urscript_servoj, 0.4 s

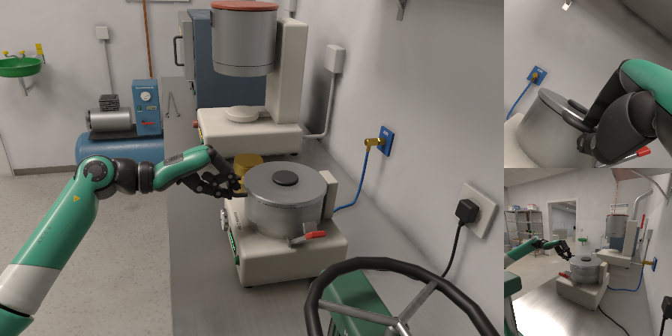R joints 40 7 115 -62 -60 49, 426 -525 194, 0 -74 -67, 0 -67 74, 0, tips 21 44 153, 25 68 155, 9 56 79. Camera -240 -407 616, 85 -21 -48, -22 -97 3
servoj([0.6900, 0.1174, 2.0123, -1.0804, -1.0551, 0.8496])
rq_move(255)
set_thumb([0.021, 0.044, 0.153])
set_index([0.025, 0.068, 0.155])
set_middle([0.009, 0.056, 0.079])

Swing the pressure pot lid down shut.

servoj([0.6902, 0.1184, 2.0123, -1.0779, -1.0575, 0.8466])
rq_move(224)
set_thumb([0.021, 0.034, 0.153])
set_index([0.022, 0.085, 0.154])
set_middle([0.009, 0.055, 0.084])
